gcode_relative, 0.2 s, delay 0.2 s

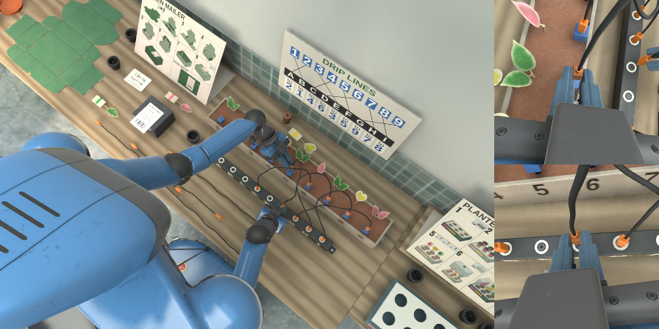R 468 -110 89, 71 7 -70, 10 -99 1, 11. L 597 -36 137, 1 -71 -71, -100 -3 1, 11. Base. Camera 103 -252 1510, 27 23 -94, 64 -77 0

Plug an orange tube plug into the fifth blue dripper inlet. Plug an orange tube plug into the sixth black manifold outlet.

T1 G91 G1 X0.1 Y-0.1 Z-10.0 A0.7 B-0.1 C0.0 S0.0
T2 G91 G1 X0.0 Y0.1 Z-9.2 A-0.4 B-0.3 C0.0 S0.0
